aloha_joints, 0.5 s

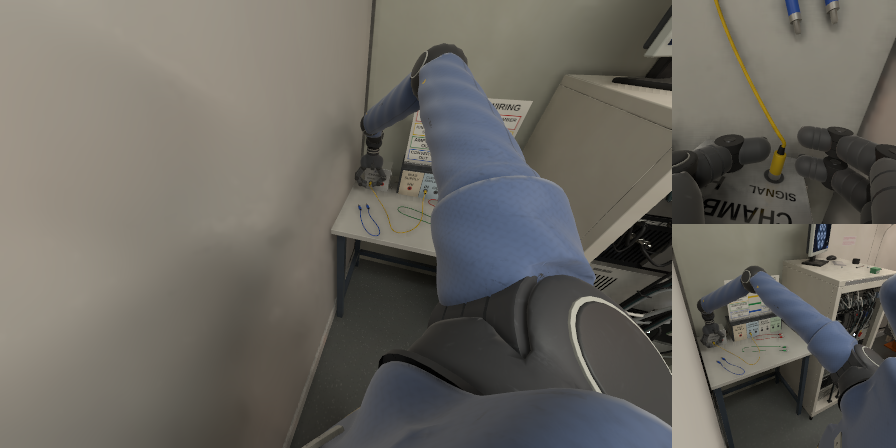R joints -63 136 6 58 -35 46 70, 824 -843 46, 0 0 -100, 72 70 0, 24, tips 0 -24 160, 15 22 160, -15 22 160. Torso joints 687. Base. Head -39 40. Camera 124 -62 662, 60 -47 -65, -62 -78 0
[-1.107, 2.374, 0.105, 1.010, -0.618, 0.809, 1.219, 0.16, 0.000, -0.024, 0.160, 0.015, 0.022, 0.160, -0.015, 0.022, 0.160, 0.687, 0.000, 0.000, 0.000, -0.672, 0.700]

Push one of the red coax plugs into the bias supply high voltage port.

[-1.062, 2.371, 0.093, 1.055, -0.636, 0.793, 1.217, 0.15, 0.000, -0.024, 0.159, 0.015, 0.022, 0.160, -0.015, 0.022, 0.160, 0.687, 0.000, 0.000, 0.000, -0.672, 0.700]
